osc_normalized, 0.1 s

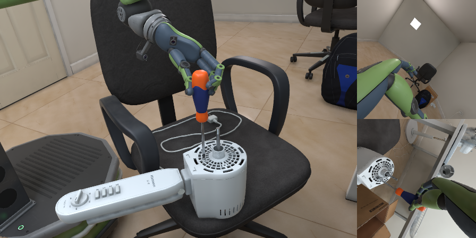R -5 -729 763, -81 -50 -30, 57 -79 -22, 21, tips 26 47 145, 22 87 145, 5 80 147. L 533 -86 1014, 38 -88 -27, -92 -36 -12, 118, tips 15 27 141, 23 -110 144, 6 -110 144. Camera -432 -980 987, 72 47 -52, 50 -86 -10

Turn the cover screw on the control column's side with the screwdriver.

[-0.010, -0.016, 0.000, 0.005, 0.000, 0.167, 0.89, 0.000, 0.000, 0.000, 0.000, 0.000, 0.000, 0.000, 0.000, 0.000, 0.000, 0.000, 0.000, 0.000, 0.000, 0.000, -1.00, 0.000, 0.000, 0.000, 0.000, 0.000, 0.000, 0.000, 0.000, 0.000]
